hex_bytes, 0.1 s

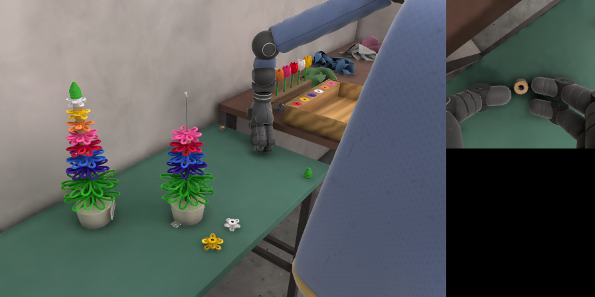R 146 667 1210, 1 100 0, 26 -1 -97, 23, tips 0 -24 159, 15 22 160, -15 22 160. Camera 674, 1 49 87, 100 -3 0

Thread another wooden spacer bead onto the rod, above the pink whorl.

801800800800800800E678008208018007E17FF8007E17FF
